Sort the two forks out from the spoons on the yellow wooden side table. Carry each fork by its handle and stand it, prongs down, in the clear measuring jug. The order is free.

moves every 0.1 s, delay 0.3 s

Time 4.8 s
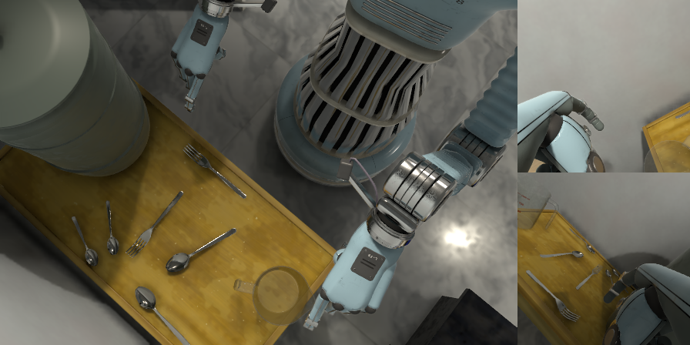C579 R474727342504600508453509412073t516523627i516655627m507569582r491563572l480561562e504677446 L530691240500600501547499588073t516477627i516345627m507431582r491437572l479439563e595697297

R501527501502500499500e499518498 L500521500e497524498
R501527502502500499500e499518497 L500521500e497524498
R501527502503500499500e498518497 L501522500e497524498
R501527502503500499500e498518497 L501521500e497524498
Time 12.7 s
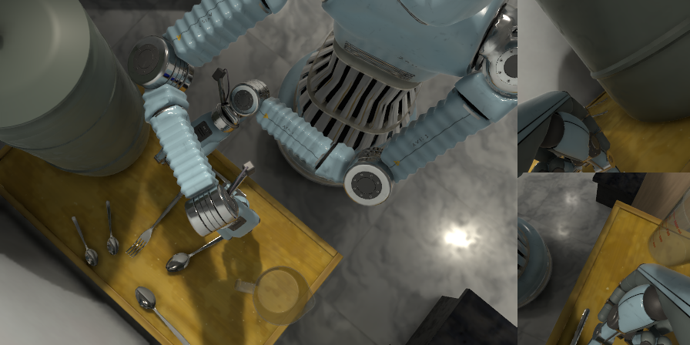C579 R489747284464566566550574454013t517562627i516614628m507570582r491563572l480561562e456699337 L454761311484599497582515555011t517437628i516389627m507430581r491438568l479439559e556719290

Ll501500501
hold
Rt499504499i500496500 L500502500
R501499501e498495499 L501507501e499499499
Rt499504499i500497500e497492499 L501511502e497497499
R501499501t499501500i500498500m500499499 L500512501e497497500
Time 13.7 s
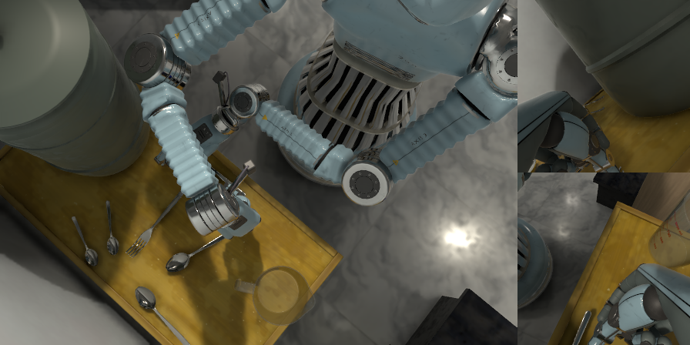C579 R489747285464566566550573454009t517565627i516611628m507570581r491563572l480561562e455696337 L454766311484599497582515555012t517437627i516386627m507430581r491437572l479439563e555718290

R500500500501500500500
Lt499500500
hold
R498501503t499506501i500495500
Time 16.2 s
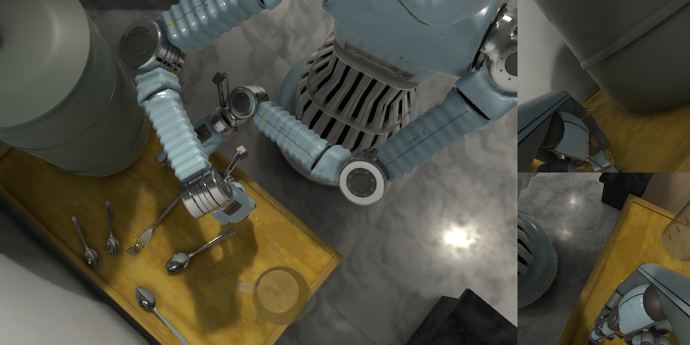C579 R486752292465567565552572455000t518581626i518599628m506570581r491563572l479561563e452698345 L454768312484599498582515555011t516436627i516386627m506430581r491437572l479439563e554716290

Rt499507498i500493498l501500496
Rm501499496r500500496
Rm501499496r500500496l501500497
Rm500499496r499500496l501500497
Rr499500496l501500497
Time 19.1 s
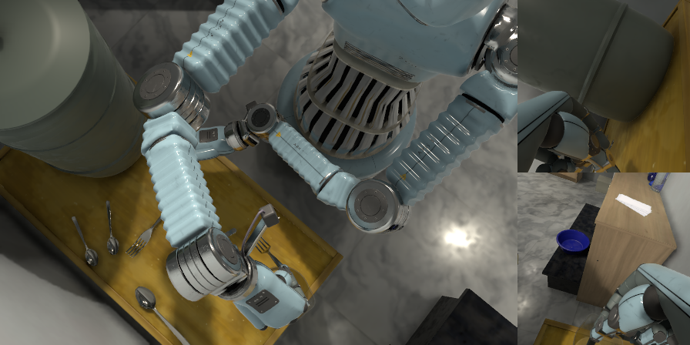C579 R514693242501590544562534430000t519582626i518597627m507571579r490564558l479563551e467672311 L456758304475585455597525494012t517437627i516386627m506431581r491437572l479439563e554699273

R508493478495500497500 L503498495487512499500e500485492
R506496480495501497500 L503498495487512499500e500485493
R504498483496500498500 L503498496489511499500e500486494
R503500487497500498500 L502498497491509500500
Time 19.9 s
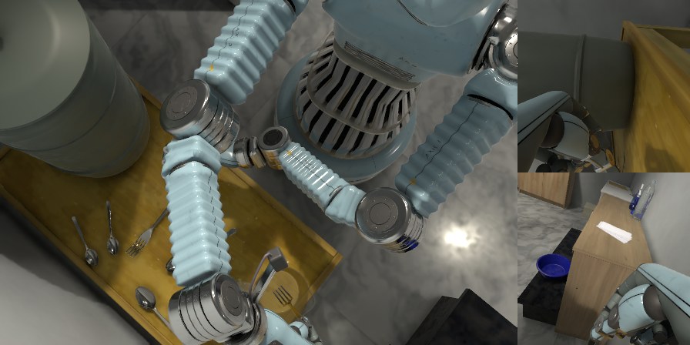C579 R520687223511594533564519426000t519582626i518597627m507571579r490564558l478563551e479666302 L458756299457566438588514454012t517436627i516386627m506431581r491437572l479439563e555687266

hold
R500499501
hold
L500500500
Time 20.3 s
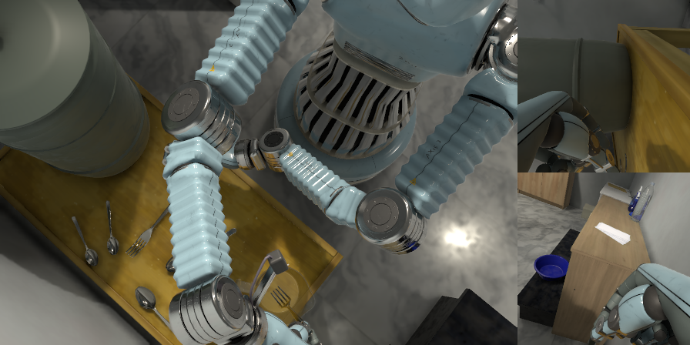C579 R520687222511594532564518425000t518583625i518597628m506571579r491564557l478563550e480666302 L458755298456564437587512451012t517436627i516386627m506431581r491437572l479439563e555686266

hold
hold
R500499501
hold
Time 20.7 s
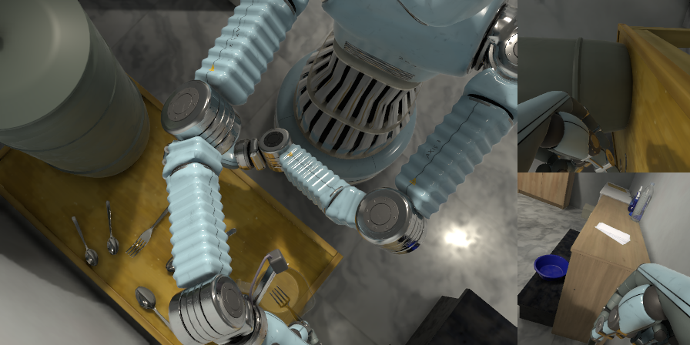C579 R520687222511594531564518425000t518583625i518597628m506571579r491564557l478563550e480666302 L458755298456564437587512452012t517436627i516386627m506431581r491437572l479439563e555686266

hold
hold
R501509500498500499500
R502520500497500497500
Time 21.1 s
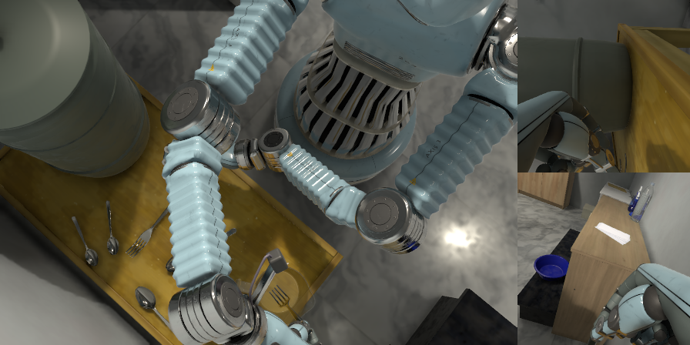C579 R520687222511594532564518425000t518583625i518597628m506571579r491564557l478563550e480666302 L458755298456564437587512452012t517436627i516386627m506431581r491437572l479439563e555686266

R502532500495500496500
R503539500494500496500
R503545500494500496500
R502547500495500497500
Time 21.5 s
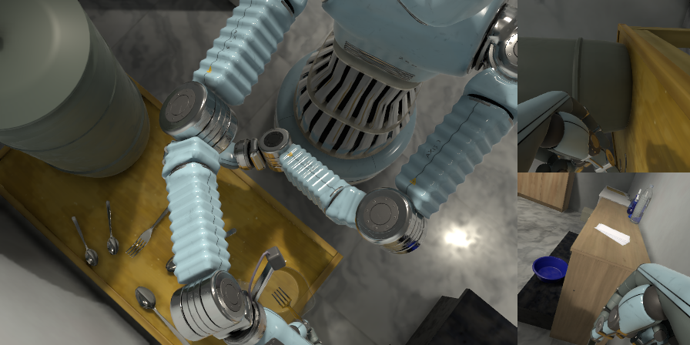C579 R521693222513595529565514425000t518583625i518597628m506571579r491564557l478563550e478670303 L458755298456564437587512452012t517436627i516386627m506431581r491437572l479439563e555686266

R502546500
R501541500499500499500
R501533500
R500525501
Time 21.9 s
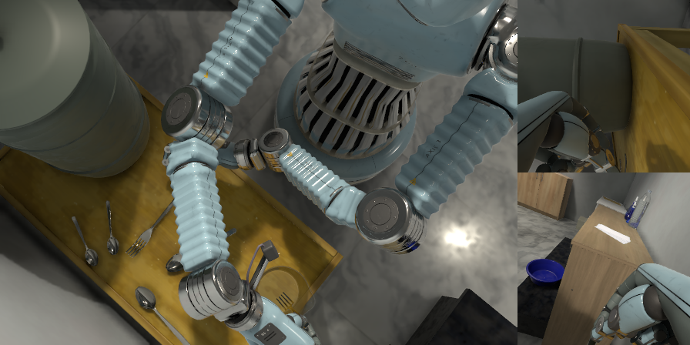C579 R522713222518596521565505424000t518583625i518597628m506571579r491564557l478563550e475686308 L458755298456564437587512452012t517436627i516386627m506431581r491437572l479439563e555686266

R500517501
R500511500t498505498i501493498m501499497
R500505500t499502499i500498499m500500499
Rt500499500i500501500m500500499
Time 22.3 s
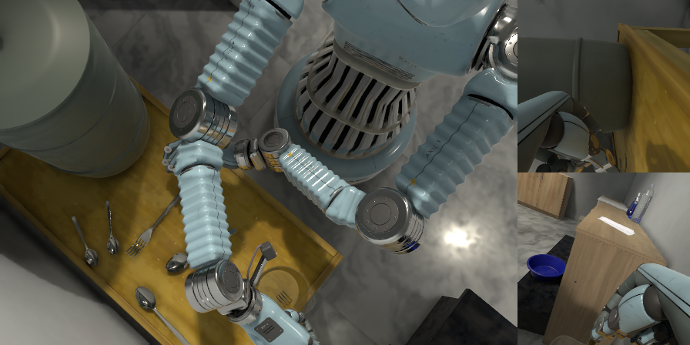C579 R522726222519596521565504424000t518583625i518597628m506571579r491564557l478563550e477695311 L458755298456564437587512452012t517436627i516386627m506431581r491437572l479439563e555686266

Rt500498500i500503500m500500499
R500500500t499496500i499505500m500500499
Rt498488503i498514500m500499500r500499506l501498504
Rt498488501m501499501r500499505l502496506
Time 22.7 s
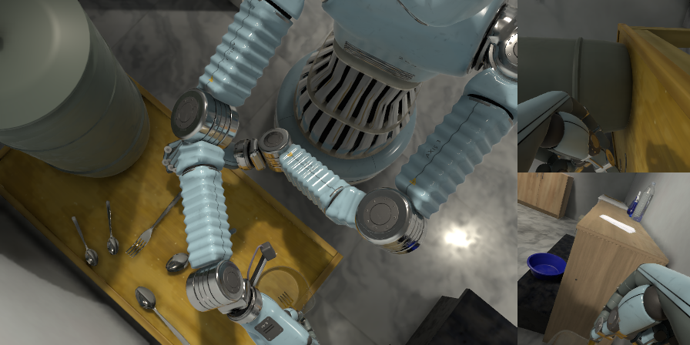C579 R522728222519596521565504424000t519582626i518598628m506570580r491564557l478563550e477696311 L458755298456564437587512452012t517436627i516386627m506431581r491437572l479439563e555686266

Rt498492500i499507499r500499510l501499505
Rt498495500m501500501l502498505
Rt499498501i500499500m500500501l501501506
Rt499498500r500500503
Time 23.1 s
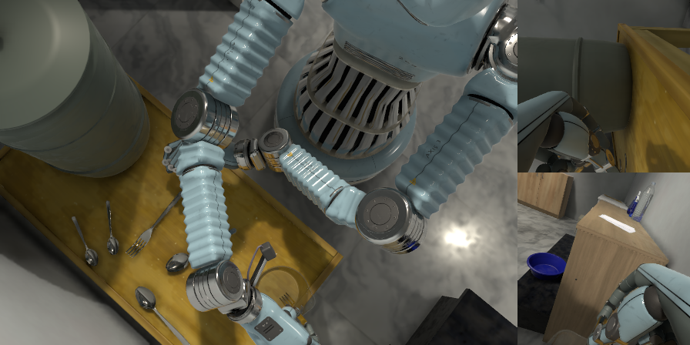C579 R522728221519596521565504424002t518572627i516611628m507569580r491563562l479560555e477696311 L458755298456564437587512452012t517436627i516386627m506431581r491437572l479439563e555686266

Rr500500503
Rt500500499l500500502
Rt500503498
hold
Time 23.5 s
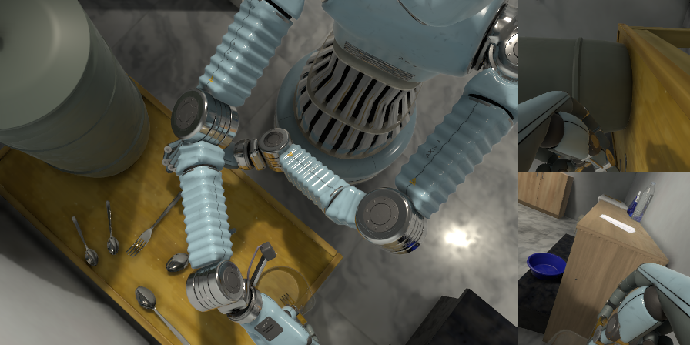C579 R522728221519596521565504424009t516566629i516611628m507571582r491563569l479561561e477696311 L458755298456564437587512452012t517436627i516386627m506431581r491437572l479439563e555686266

Rl501500500
hold
hold
R500497500t499494501i500506500 L500499500499501499500
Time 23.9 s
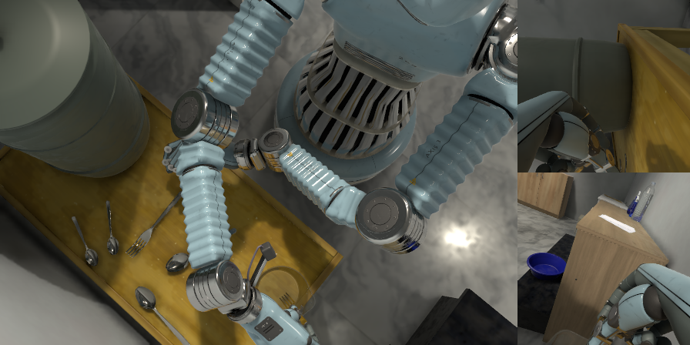C579 R522728221519596521565504424008t517566627i516611628m507570581r491563571l479560563e477696311 L458755298456564437587512452012t517436627i516386627m506431581r491437572l479439563e555686266

R500493500t499482502i500518500 L501500500498502499500
R497486499498502500500t499482501i500520500 L501500498495505500500
R493482499497504499500t499484500 L502500497492508499500
R485485502496507499500 L502500496489510499500
R477491505494510499500 L502500496487511499500
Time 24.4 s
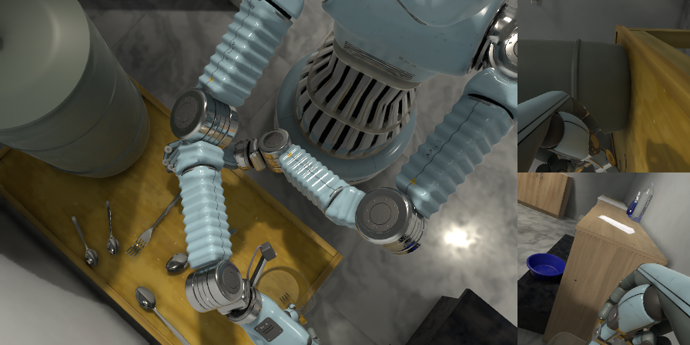C579 R522726221519596520565504424022t517557628i516622628m507569582r491563571l480560563e477695311 L458755298455563437586510449012t517436627i516386627m506431581r491437572l479439563e555685265

R470502508493511498500 L502500495486512498500e496483499
R465512511493512498500 L502500495487513498500e496482499
R462519512493514498500 L502500495487512498500e497485499
R461521513493514499500 L502500495487512498500e498487499
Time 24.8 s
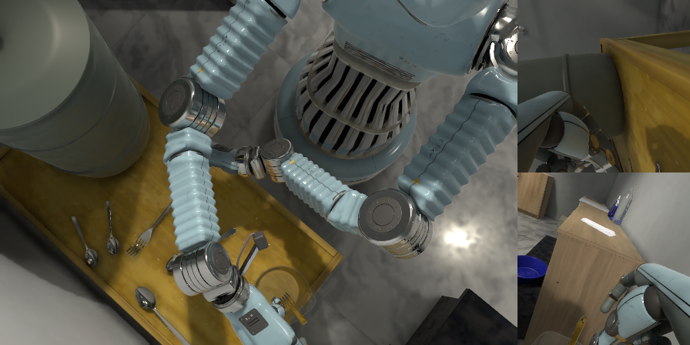C579 R514721222522597510555496417037t516546628i516632628m507569582r491563571l480560563e471697316 L458755296446553435577499436012t517436627i516386627m506431581r491437572l479439563e555681264

R461520513494514499500 L502500495487512498500
R461520513495515499500 L502500494487512498500
R461520513496515499500 L502500494487512498500
R461519513497515499500t499506500i500495500 L502499494487512499500
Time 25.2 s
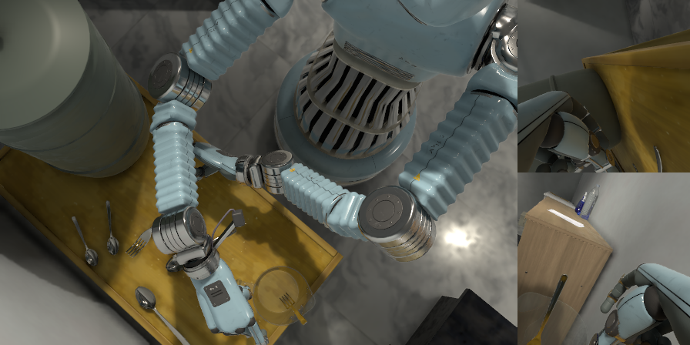C579 R497729226525597495537486408038t516546628i516632628m507569582r491563571l480560563e464706332 L458755294435542436563482424012t517436627i516386627m506431581r491437572l479439563e554674264

R463518513497515499500t500512500i500489500 L502499495487512499500
R463518513498515499500t500512500i500489500 L502500495487512498500
R464518513499515499500t500512499i500488500 L502499495487512498500e497488502
R464517513499515499500t499501500i500499500 L502499494486512498500e498489501
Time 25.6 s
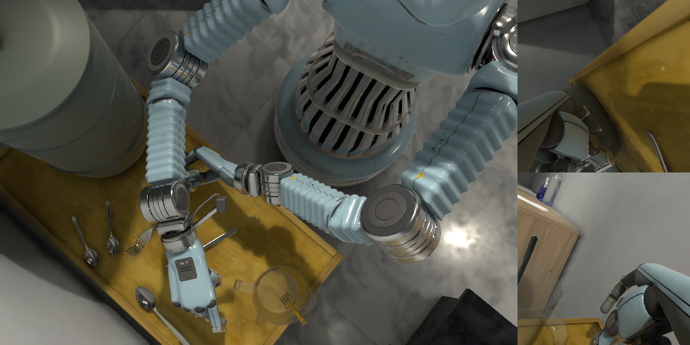C579 R480738231524596484514480403034t516549628i516629628m507569582r491563571l480560563e461713346 L459754292425531442548465419012t517436627i516386627m506431581r491437572l479439563e554669263

R466516513500515499500t499502500i500498500m500498497r499500498l500500497 L502500494486513498500e499491500
R466516512501515499500t499504500i500497500m500499500r500500501l501500500 L502499493487513498500
R467514512501515499500t499504499 L502498493487512498500
R468513512502515499500l501500502 L501498493487512499500
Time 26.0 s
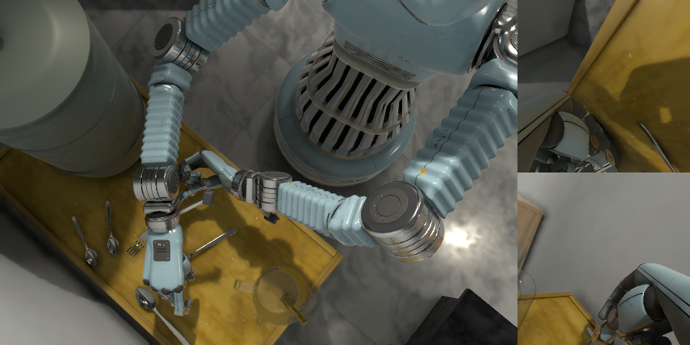C579 R464745236522595477492478403020t517558628i516619628m507570582r491563571l480560563e462717356 L459754290415523452531447421012t517436627i516386627m506431581r491437572l479439563e553665263

R469513512502515499500t499503499 L501499494487512499500
R469514511503515499500t499501500i500497499m500499499r499500499l500500499 L502499494487512498500
R470512512503516499500t499502500m500498496r499500497l500500497 L501499494486512498500
R471512512504516499500i500498500m500499500r500500499l500500499 L501499493486512498500
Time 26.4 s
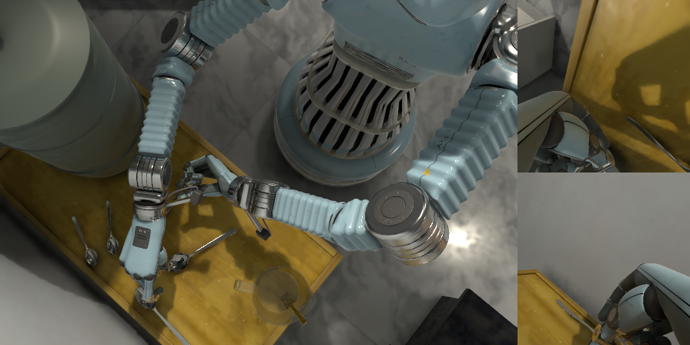C579 R449751241518595474470480407015t517561627i516615628m507570582r491563572l480560563e464722361 L460753288408516465515432429012t517436627i516386627m506431581r491437572l479439563e554663263

R471511511504515499500i500501500r500500501l501500501 L502499494487513498500
R473510510504515499500 L501498494487512498500
R476509509504514499500i500502500 L501498493488511499500
R480507508503512499500 L500498496490509499500
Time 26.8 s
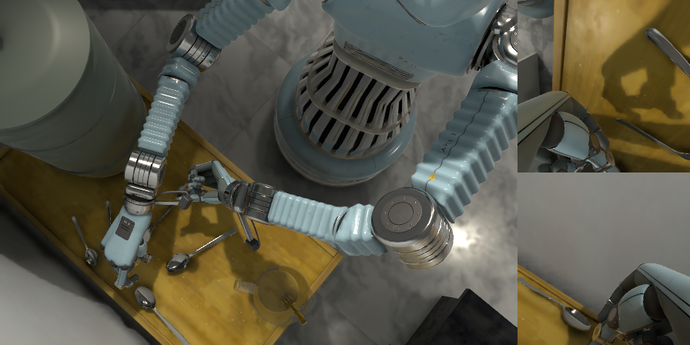C579 R436757246515596475449486415013t517562627i516612627m506570581r491563570l479560561e468725362 L460753286403514480500418443012t517436627i516386627m506431581r491437572l479439563e556663261

R486505505503508499500 L501499496494506499500
R493502503502505500500 L500499499496504500500
R497500501 L500500499498502500500
hold
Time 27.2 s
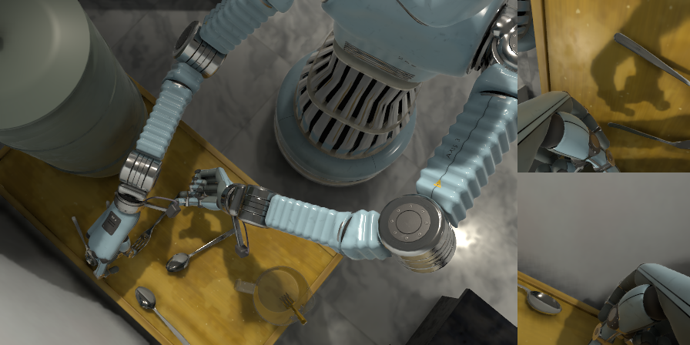C579 R425761250512597477433491426013t517562627i516614627m506570581r491563572l480560563e470727360 L460752284401514493490410458012t517436627i516386627m506431581r491437572l479439563e559666259

R500500500500500500500
hold
Lt499496499i500504500
R500505500 L501499501t499499500i500503500m501501499r499500498l501500499
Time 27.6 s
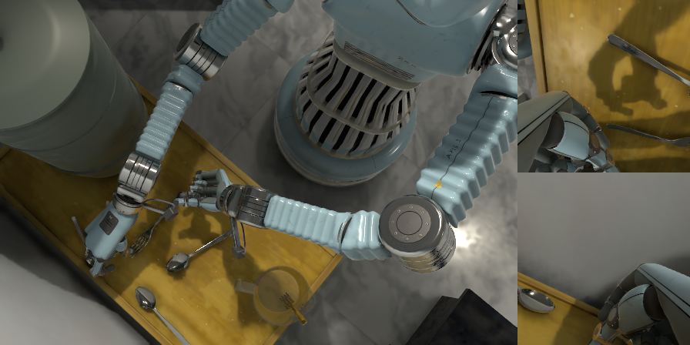C579 R424761250512597478431492428013t517562627i516614627m506570581r491563572l480560563e471727359 L460752283401514495489409461012t517436627i516386627m506431581r491437572l479439563e559666259

R500510500 Lt499497499i500503500m501500500r499500500l501500500
R500512499 L500499500i500502500m500501499r500500499l501500499
R500512499 L500499500i500501500m500500501r500499500l500500501
R500511499t499502499 Lt499499500
R500509499
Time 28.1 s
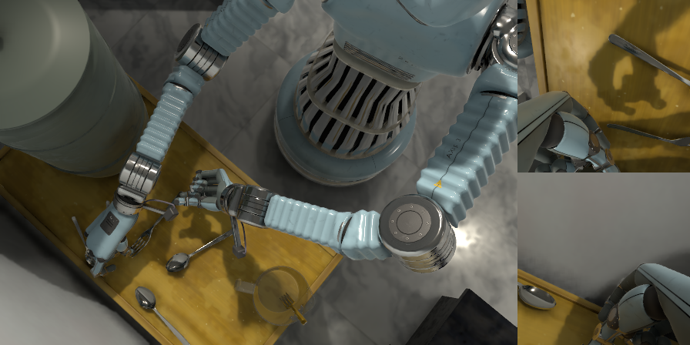C579 R424764250512597478431492428013t517562627i516614627m506570581r491563572l480560563e471728358 L460752284401514495489409460008t517435627i516389627m507431581r490437571l480439562e559666259

R500505499 Ll501500500
Lm500501500
hold
Rt499500500
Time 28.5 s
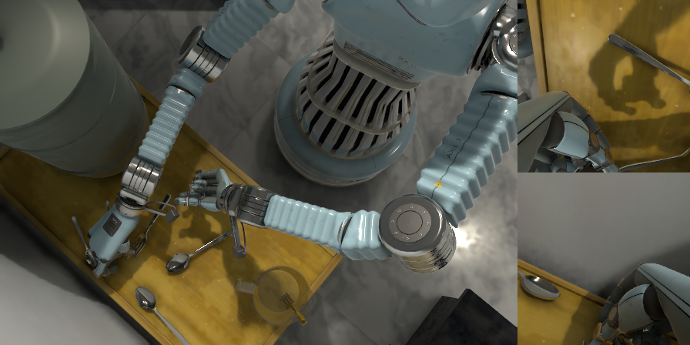C579 R423768250512597478431492428012t517563627i516614627m506570581r491563572l480560563e472728357 L460752284401514495489409461007t517433627i516390627m507430581r491437572l479439563e559666259

hold
Lt500500499
Lm499500500
hold
Rt498499500
Lt500501500
hold
Lt499500502i500505500m501500500
L493500497500500499500t499496501
L485501495501501498500t499495500i500505500m501501500
L483502496t499495499i500504500
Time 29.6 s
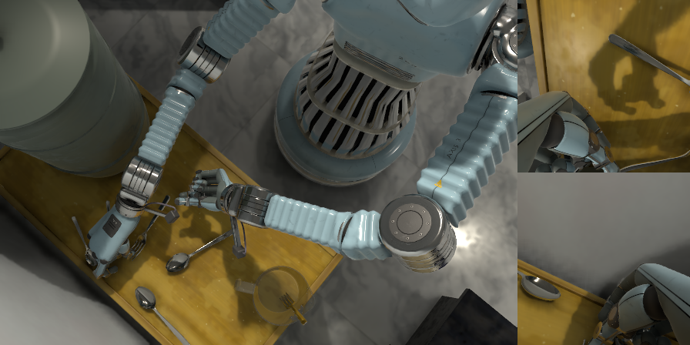C579 R423768249512597478431492428012t516564627i516614627m506570581r491563572l480560563e472728357 L460752284401514495489409460006t518432626i516389627m506430581r491437572l479439563e559666259

L484502497t498499500i500502499r500500499
L487501499t499501501i500503500r499500500
L491501499t499501501i500501500
L496501500i500502500m500498500
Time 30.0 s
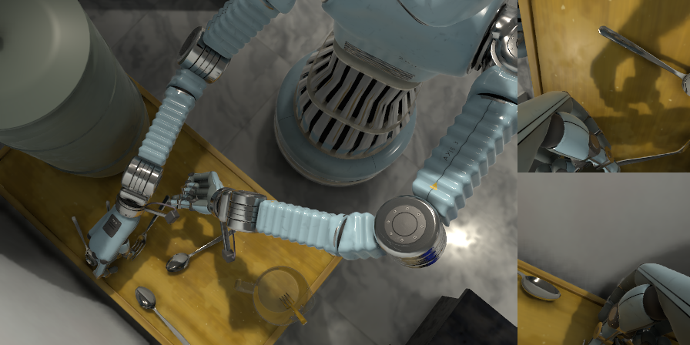C579 R423768249512597478431492428012t516564627i516614627m506570581r491563572l480560563e472728357 L455752282401516496487409460000t518428627i516393628m507431581r491437572l479439563e558672261

L498500500t499498498
hold
Lt498500499i500504500
Lt498497500r501500500
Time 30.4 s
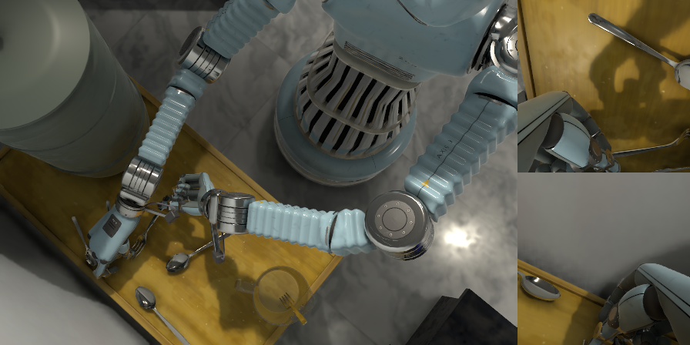C579 R423768249512597478431492428012t516564627i516614627m506570581r491563572l480560563e472728357 L451753282401516496487409460000t519426628i517395627m507433582r490437572l479439563e555675263

Lt498496500i500505500
Li500505500
Lt499499500i501505500r499500500
Lt499502500i501505500m500501500r499500500
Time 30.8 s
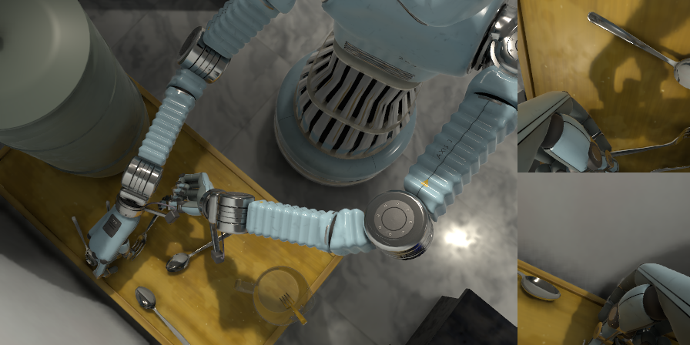C579 R423768249512597478431492428012t516564627i516614627m506570581r491563572l480560563e472728357 L451753282401516496487409460000t518425626i517396627m507431582r490437572l479439563e555675263

Li501505500
Li501505500
Lt499499500i501505500m499501500
Rm500499500 Lt499494499i501505500
